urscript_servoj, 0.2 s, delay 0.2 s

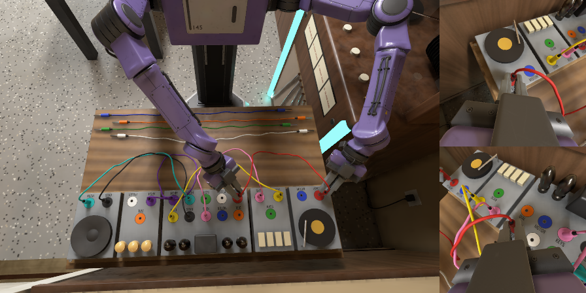R joints 115 -1 35 72 -22 -12 -14, 671 57 90, 49 51 -71, 71 -70 0, 12. L joints 112 58 45 82 -36 -31 -33, 667 339 91, 59 -40 -70, -57 -82 -1, 12. Torso joints 697. Base. Camera 798 -12 802, -37 2 -93, 3 100 2
servoj([2.0023, -0.0106, 0.6101, 1.2493, -0.3783, -0.2055, -0.2400]) # right
rq_move(222) # right
servoj([1.9625, 1.0066, 0.7914, 1.4247, -0.6281, -0.5383, -0.5701]) # left
rq_move(224) # left
set_torso([0.697])
set_base([0.000, 0.000, 0.0000])

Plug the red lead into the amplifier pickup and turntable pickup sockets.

servoj([1.8943, -0.0294, 0.6069, 1.1726, -0.3983, -0.1826, -0.2728]) # right
rq_move(255) # right
servoj([1.8251, 0.9775, 0.8486, 1.3569, -0.5791, -0.4945, -0.6733]) # left
rq_move(255) # left
set_base([0.000, 0.000, -0.0003])
